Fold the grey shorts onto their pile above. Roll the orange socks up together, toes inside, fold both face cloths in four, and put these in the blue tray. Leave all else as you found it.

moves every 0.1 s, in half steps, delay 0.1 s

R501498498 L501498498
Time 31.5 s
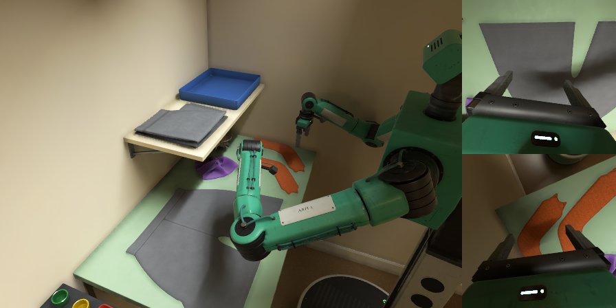C534 R598700586500600500446500416110e682680570 L523699481500600500446500416110e520653388

B501503500
B502511500
B503522501
B505533501
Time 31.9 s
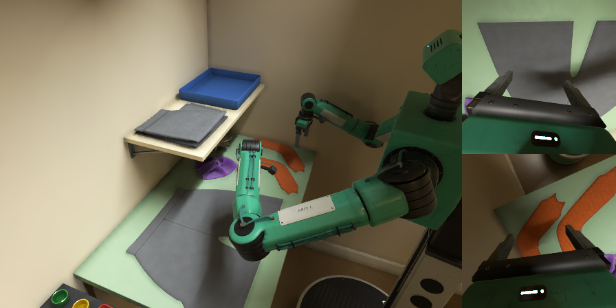C534 R596700585500600499446499416110e681680569 L521699479499600500446499416110e519653387

B507543501
B509551501
B510558502
B511563502
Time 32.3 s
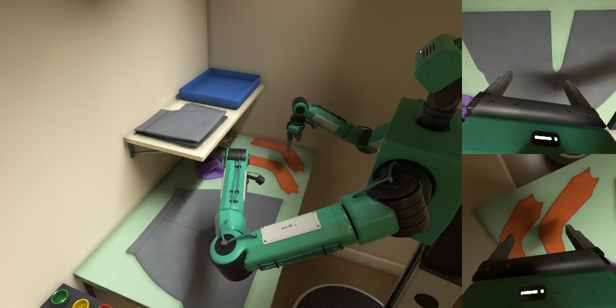C534 R582700569500600500447500415110e668680556 L508699463500600500446500416110e507653373

B511566502
B511567502
B511566502
B510563502
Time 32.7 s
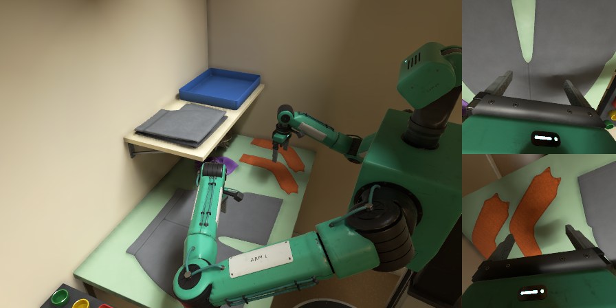C534 R562700548500600500447500415110e649680535 L488699441500600500447500415110e489653352

B509558502
B509552502
B508544501
B506534501
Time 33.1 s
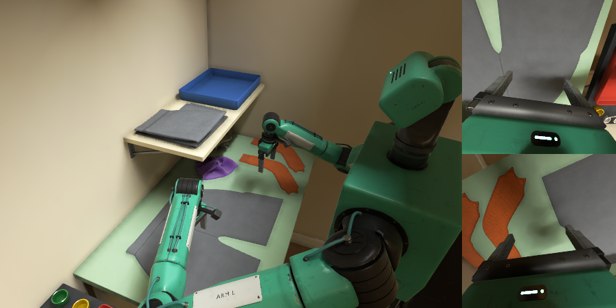C534 R545699529500600500448500415110e631680516 L472699422500600500447500415110e472653332

B504524501
B502513501
hold
hold
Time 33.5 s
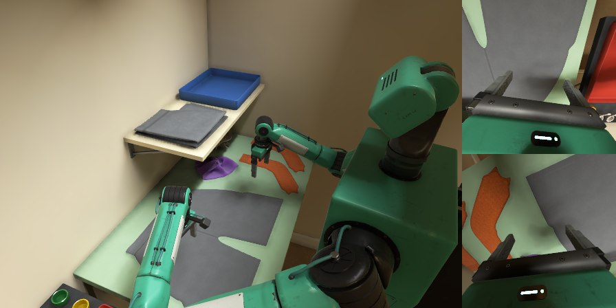C534 R538699522501600500448500415110e624680508 L465699415500600500447500415110e465653323

hold
hold
hold
hold
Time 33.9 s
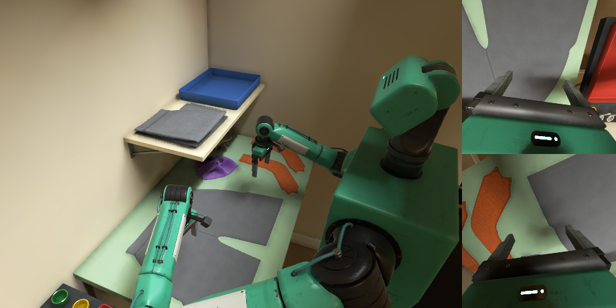C534 R539700523500600500448500415110e624680508 L466699416500600500447500415110e465653323

hold
hold
R497498482500500500460e499494506 L497498501502500501460
R489498459502498501460e500486512 L489498503501498503460
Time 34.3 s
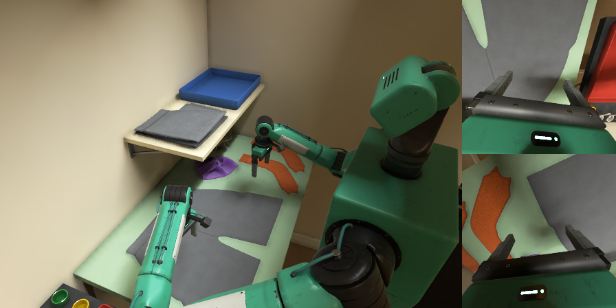C534 R539700522500600500448500415110e623680508 L466699416500600500447500415110e465653323

R484498435501498503460e500476521 L482500503501498505460
R480498419501498503465e494470527 L478500506503498506463
R476500413501498503500e486466529 L477500508505498507500
R476500410502496504500e478464526 L476500509505496507500
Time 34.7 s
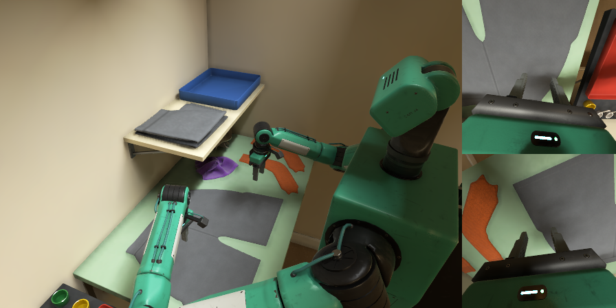C534 R535700508499600501449500414050e624676512 L462699417496600502449499414050e465653324

R476500410e470466524 L476504509503496506500
R476500410500498504500e459464523 L477504508503498506500
R475502412500498504500e453470517 L475504507503498506500
R475502412501496503500e448490502 L474504508505496507500
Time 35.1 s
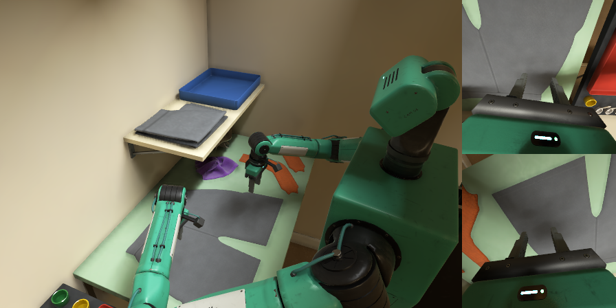C534 R529700490497600502451500413050e618668517 L457700420491600504451499413050e464653324

R474502409501496503500e440496496 L476506509505496507500
R476502410501496503500e438504487 L477506508505498507500
R475504412e436504486 L474506508503498506500
R475504412500498504500e434502483 L474508508503498506500
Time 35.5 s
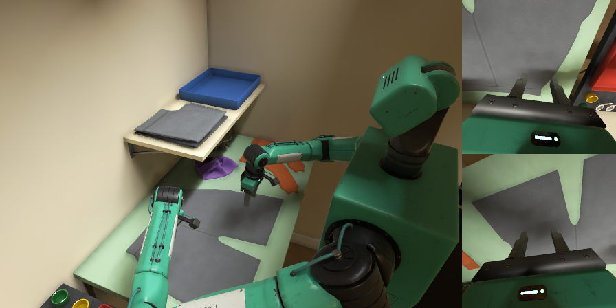C534 R524701471495600503453500412050e606667517 L451702422486599507453499412050e464653325

R474504413500496504500e434510474 L476508509505496507500
R475506412501496503500e431506472 L476508509505496507500
R475506412501498503500e426500471 L476508509505498507500
R474506413502498504500e430506465 L475510511503498506500
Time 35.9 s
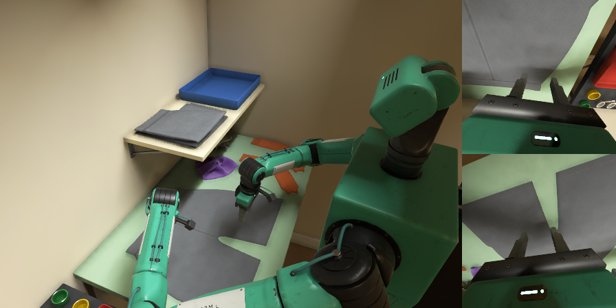C534 R518703452493600504455500411050e592668512 L445704424481598509455500411050e465653326

R474508413501496503500e435518453 L476512509503496506500
R474508413501496503500e433504457 L475510511505496507500
R475508414501496503500e431492460 L474512508504496509500
R474508416501498505500e435498453 L476512509505498507500
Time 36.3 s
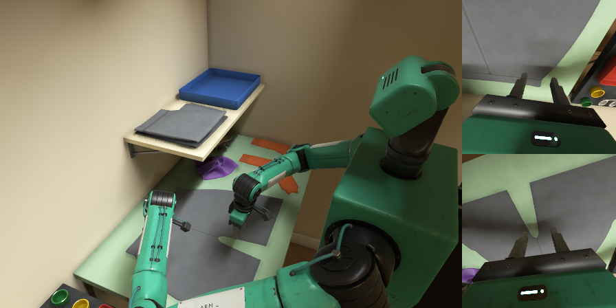C534 R512705434490599505457500410050e577669503 L439707426476596511457500410050e465654327

R474514416500498504500e442510444 L476514509503498506500
R474516416501498503500 L477516512503498506500
R473522418501496503500 L477520512502496508500
R475528419501496503500 L477526512502498508500
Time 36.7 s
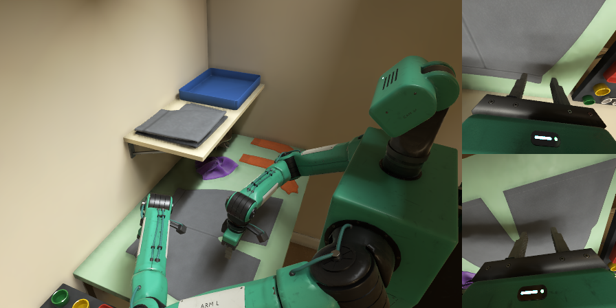C534 R506708416488599506458500409050e564670491 L434711429471595513459500409050e465655329

R476532422501498503500 L477530512503498506500
R478536423501498503500 L479532513503498506500
R477540424500498504500 L479532513503498506500
R476542426500496504500e472510436 L480532511503498506500
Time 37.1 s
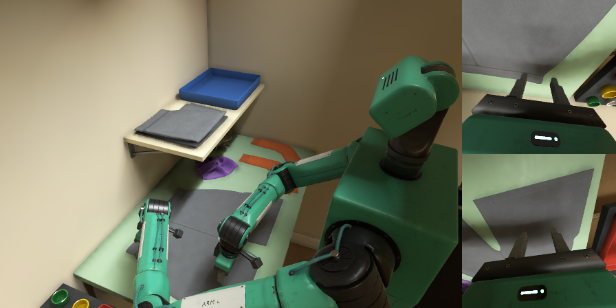C534 R500716399487599506460501408050e556674477 L429718431467593514460500408050e467658332

R476542426e473506434 L480534511503496506500
R478540430501498503500 L481534512503496506500
R485532445501498503500 L485526510503498506500
R490520464 L490516506
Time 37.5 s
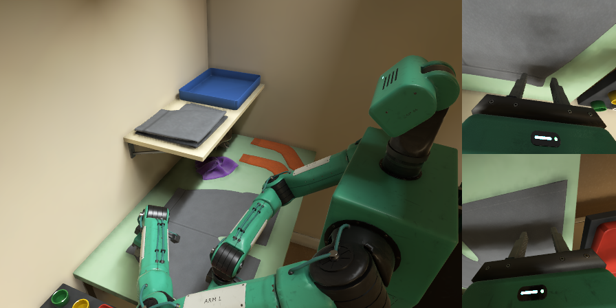C534 R495725384485599507462501408050e550677462 L424725434462591515462500407050e469661336

R496508484 L497506505501500503500
R500502496 L501500503
hold
hold
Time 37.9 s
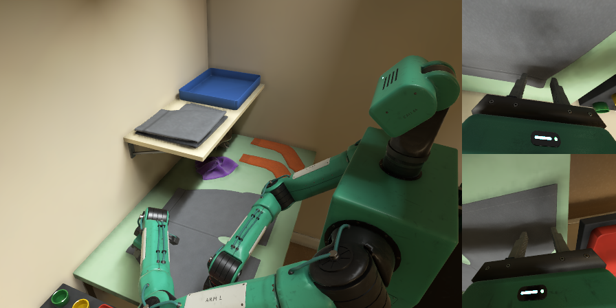C534 R494727381484599507462500407050e549677457 L422727434461591516462500407050e470662337

hold
hold
R504496500 L504496500
L504494500
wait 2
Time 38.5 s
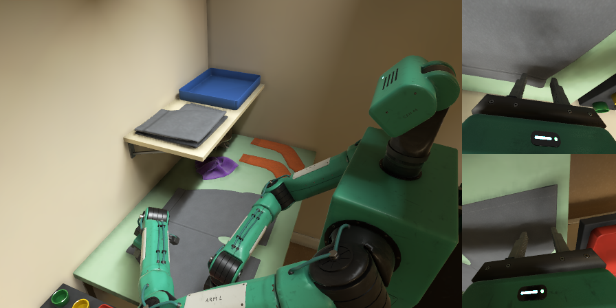C534 R494727380484599507462500407050e550677457 L423727434461591516462500407050e469662337

hold
R503500502 L503500502
R503502502 L503502506
R504508505 L504506509
R504510505 L504508509
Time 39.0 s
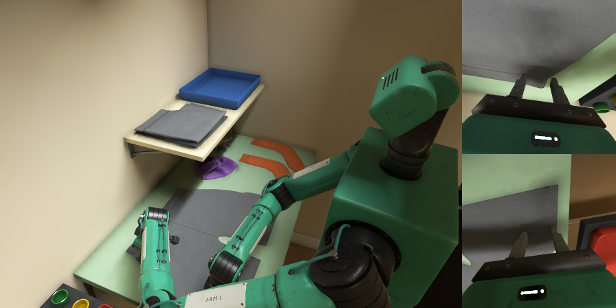C534 R494727381484599507462500407050e550678458 L423727435461591516462500407050e470662338

R502512504 L505510507
R502512501 L504510505
R503514499 L503512502
R503512499 L503512499
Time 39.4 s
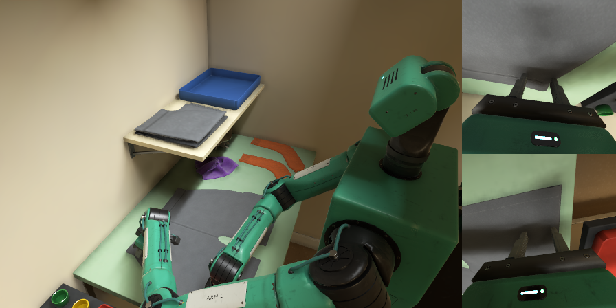C534 R494730381484599507462500407050e551679458 L423730436461591516462500407050e470663339

R502508501 L503508499
R502506501 L502504501
hold
L503504499
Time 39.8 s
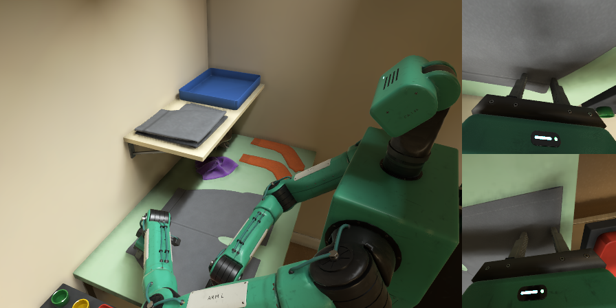C534 R494732381484598507462500407050e551679457 L423731437461590516462500407050e471664340

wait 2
R502502501500500500497 L503506499500500500497
R502504501
R502504501500500500497 L503508499
L503508499498500499497
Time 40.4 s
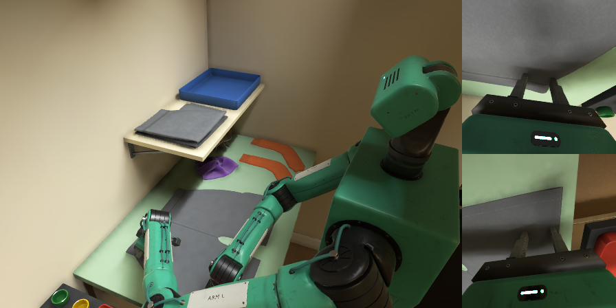C534 R494732381484598507462500407045e551679457 L423731437460590516462500407047e471664340

R503504502500500500497
L501508498498500499497
R502504501500500500497
L501508498500500500497
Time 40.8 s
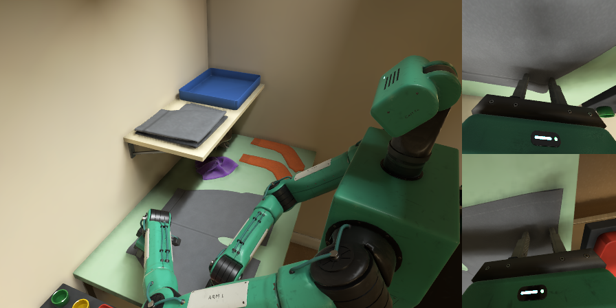C534 R494732381484598507462500407040e551679457 L423731437460590516462500407042e471664340

R502504501500500500497
L501508498498500499497
R502504501500500500497
L501508498500500500497
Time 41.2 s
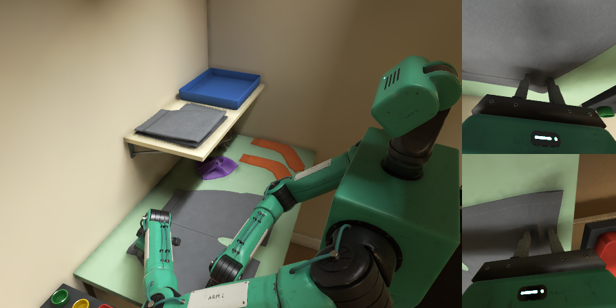C534 R494732381484598507462500407034e551679457 L423731437461590516462500407037e471664340

R503504499500500500497
L502508497498498499497
R503504499500500500497
L501508498500500500497
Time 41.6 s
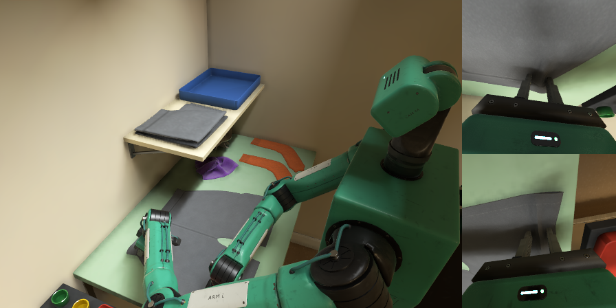C534 R494732381484598507462500407029e551679457 L423731437460590516463500407032e471664340

R503504502500500500497
L502508497498500499497
R502504501500500500497
L501508498500500500497
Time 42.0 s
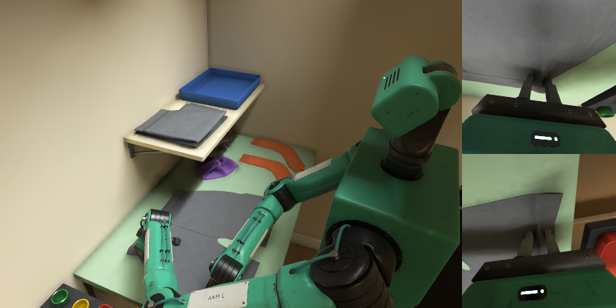C534 R494732381484598507462500407024e551679457 L423731437460590516462500407026e471664340

R503504499500500500497
L501508498498500499497
R503504499500500500497
L501508498500500500497
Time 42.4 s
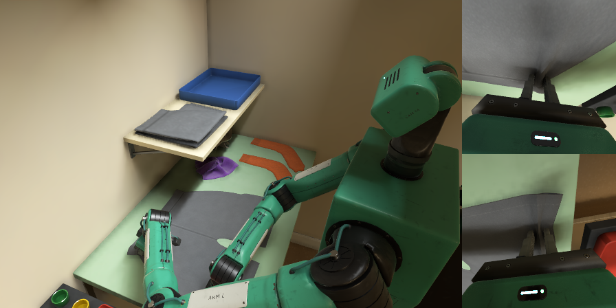C534 R494732381484598507462500407019e551679457 L423731437461591516462500407021e471664340

R502504501498500499497
L499508497498500499497
R503504502500500500497 Le499496506
L501508498500500500497
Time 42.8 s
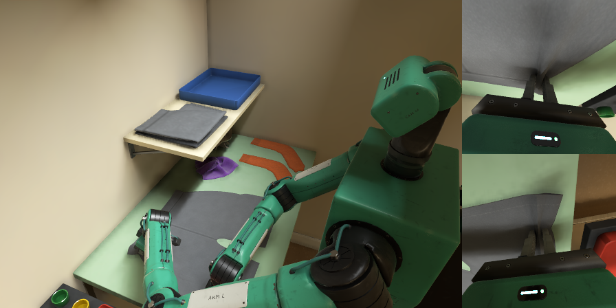C534 R494732381484598506462500407014e551679457 L423731437461591516462500407016e471664340

R502504501500500500497
L501508498500500500497
R502504501500500500497
hold
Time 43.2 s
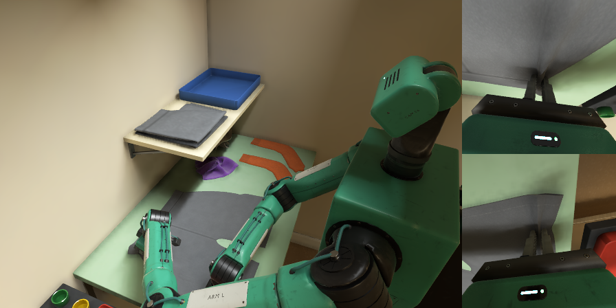C534 R494732381484598507462500407008e551679457 L423731437460590516462500408012e471663340

R502504501500500500497
L501508498498498499495
hold
hold
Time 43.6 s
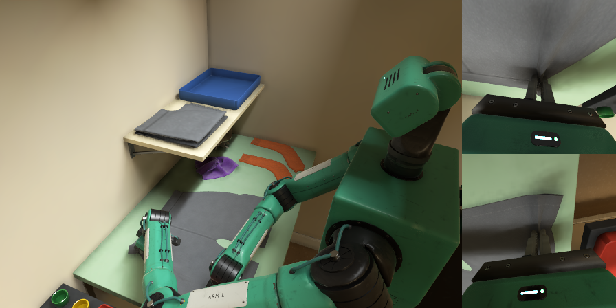C534 R494732381484598507462500407006e551679457 L423731437461591516463500407009e471663340

R502504501500500500497
R502502501500500500504 L501506498500500500497
R503494502 L501500498499500502500
R504482505497500501500 L502494501498500503500
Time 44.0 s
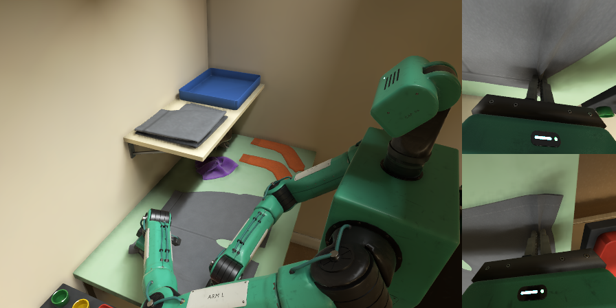C534 R494732381484598507462500407006e551679457 L423731437460590516463500407007e471663340

R506464510495500501500e498488524 L503482502497500505497
R510452515494500503500 L506472506496500507500
R512450519494500503500 L505470507497500510500
R511452520494500503500 L505472507496500511500
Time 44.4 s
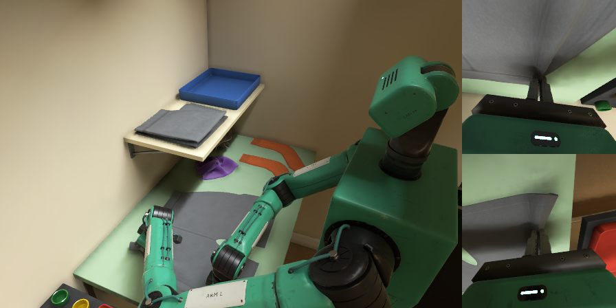C534 R495725384482598503462496407006e551678462 L424728437457589514463496407005e470663341

R511454525494500503500 L505476507494502510500
R514456529495498501500 L507480508495502509504
R516460532495500501500 L505484507494500510500
R517464535494500503500 L507486508494500510500
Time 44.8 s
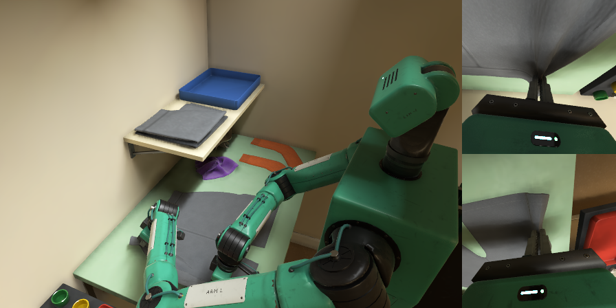C534 R497715389481598499463491407006e553676469 L424723439451586511462490408005e470661342

R517466538492500502500 L507484511494500510500
R518470540492500502500e522490550 L507484511496502511500
R518474540494500503500 L505486512494502510500
R520476541494500503500 L506486510495500509500
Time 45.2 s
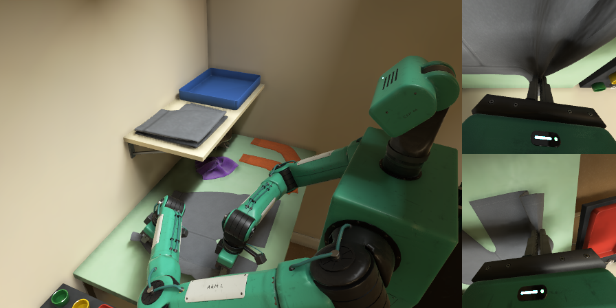C534 R501709397479597493463485408006e558675478 L425721441444582508463484409005e470660345

R521478544494500503500 L507486511495500509500
R521480544494500503500 L509488512495502509500
R521484544495500501500 L506490513493502508500
R519486543495500501500 L505490512494500506500e500488523
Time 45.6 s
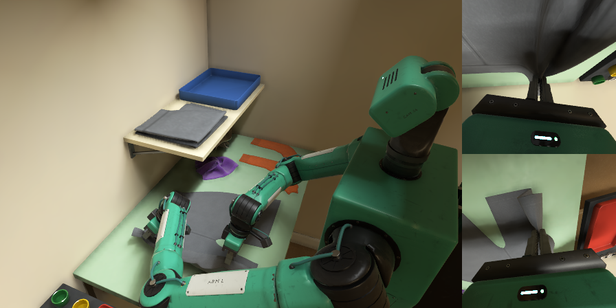C534 R505704407476596489463480409006e565674488 L426718444439579505463478410005e470660349

R515492534 L506492510497500505500e501490519
R512494523497500501500 L504494505497500505500
hold
R503498502 L501496498
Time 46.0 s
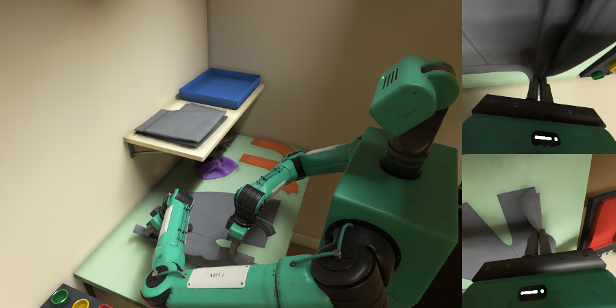C534 R507703413476596486464478410006e571673495 L427717446436577503464474410005e470658352

hold
hold
hold
hold
R501500498 L501500498
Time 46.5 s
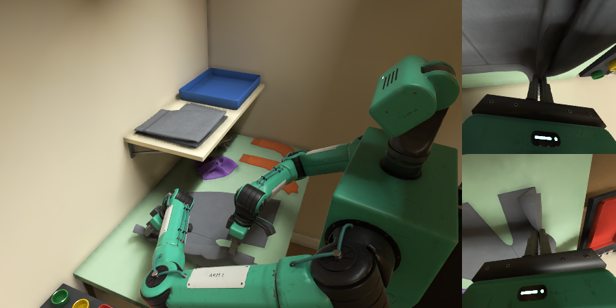C534 R507703414476596486463478410006e571673495 L427717445436577503464474410005e470658352

hold
hold
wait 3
B500497500
B502487500
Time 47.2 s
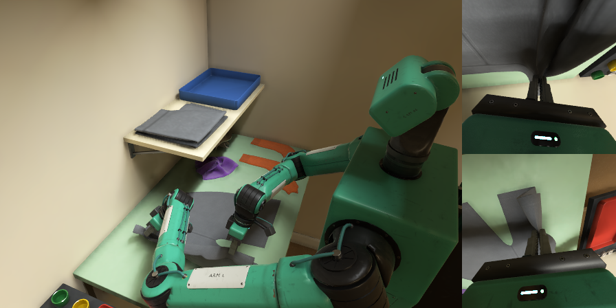C534 R507703413476596486464478410006e571673495 L427717445436577503464474410005e470658352

B504474501
B506461501
B508450500
R505498503 B509442500
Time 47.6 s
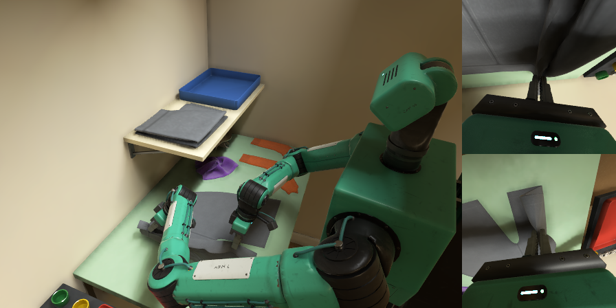C534 R511703422476596487464478409006e575673504 L430717453437577503464474410005e474658361

B509438501
B509438501
R502498497 B509441500
B508448500
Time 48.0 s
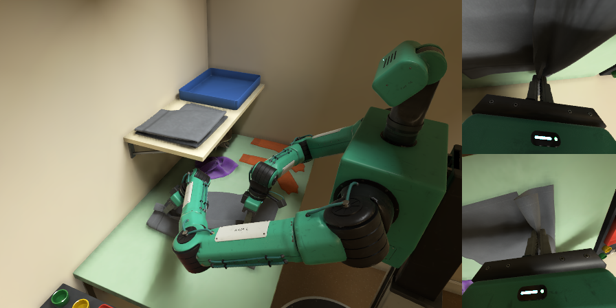C534 R521703446476596486464478410006e585673528 L441717478436577503464474410005e485658385

B506457500
B505469500
B503482500
hold
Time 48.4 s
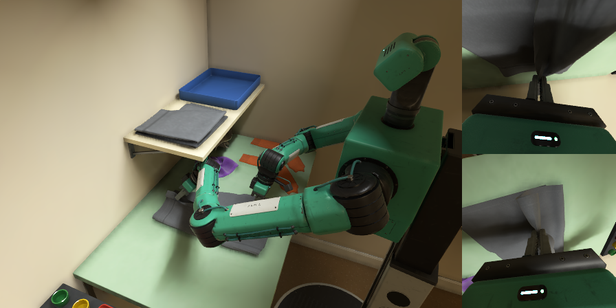C534 R529703464476596486464477410006e593673545 L449717496436577502465473410005e492658402

hold
hold
hold
hold
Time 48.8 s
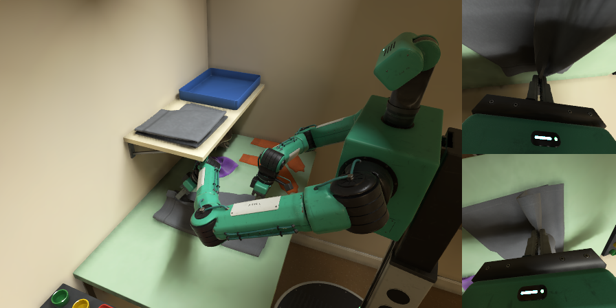C534 R529703464476596486464478409006e593673547 L449717496436577503465474410005e493658403

hold
hold
hold
hold
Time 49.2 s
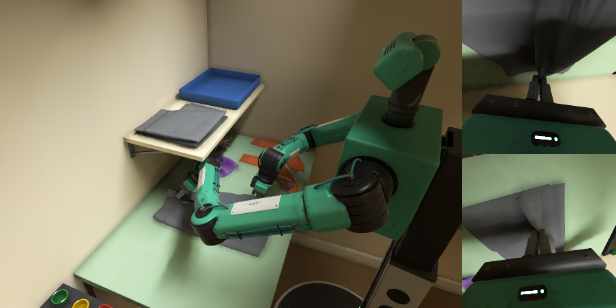C534 R529703465476596486464478409006e593673547 L449717497436577503464474410005e493658404

hold
hold
R506500510496500502500 L502498501497500501500
R509502521491500504500 L502498504495500501500
